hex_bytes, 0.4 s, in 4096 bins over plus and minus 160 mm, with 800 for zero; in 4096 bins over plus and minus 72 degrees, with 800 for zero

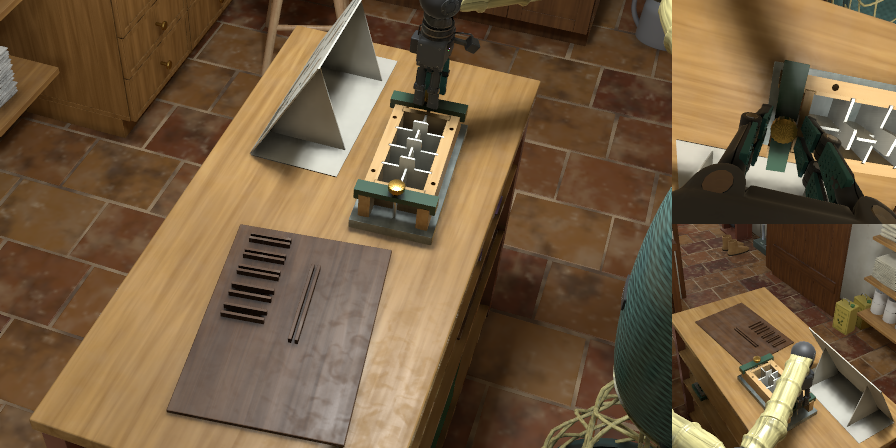R 220 1298 1650, -1 100 0, -39 0 -92, 40. Camera 1415, 1 72 70, 100 -2 0

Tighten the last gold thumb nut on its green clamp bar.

8087FC7FE7FA80265AA42
